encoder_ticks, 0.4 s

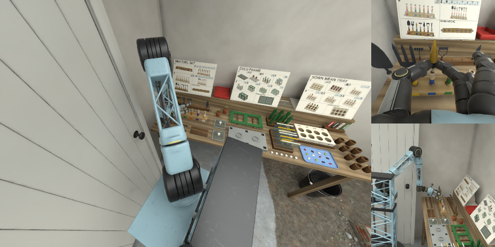R joints 46 46 0 130 36 -70 88, 418 -606 153, 14 -95 -27, -99 -14 -1, 2, tips 0 -13 175, 30 100 174, 0 12 178, -30 100 173. Torso joints 564. Base. Head -63 49. Camera -24 133 873, 30 -59 -75, -89 -45 0
2576,2566,2043,3522,2458,1248,3051,2,0,-13,175,30,100,174,0,12,178,-30,100,173,564,0,0,2048,1331,2603

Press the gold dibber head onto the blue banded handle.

2576,2575,2042,3519,2457,1244,3054,0,0,-9,173,30,100,174,0,4,175,-30,100,173,564,0,0,2048,1332,2603
